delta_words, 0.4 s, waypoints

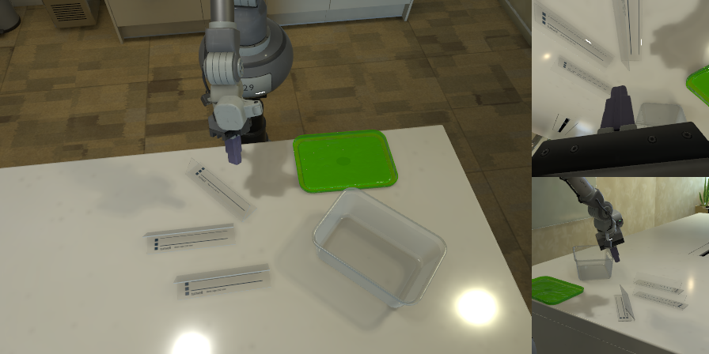R -78 802 567, 6 90 -43, 61 31 73, 0. Camera 993, 0 84 54, 100 0 0

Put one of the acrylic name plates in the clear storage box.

R left 46 down 37 away 35 tipaway 1 cw 1 tipright 1 open 24
